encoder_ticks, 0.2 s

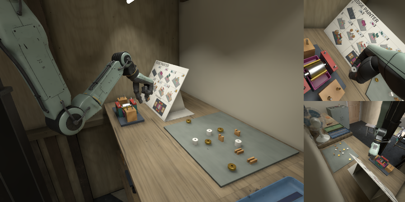R joints -51 4 119 -7 -86 11, 395 385 943, 0 0 -100, 78 63 0, 7, tips 20 37 148, 21 72 150, 8 54 76, -13 52 67. Torso joints 711. Base. Camera 383 -501 1277, 6 93 -37, 99 -9 -7
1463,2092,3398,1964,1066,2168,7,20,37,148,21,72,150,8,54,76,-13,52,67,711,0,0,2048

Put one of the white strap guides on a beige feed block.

1394,2127,3384,1964,1043,2179,0,20,48,145,23,60,146,8,54,75,-13,51,68,711,0,0,2048
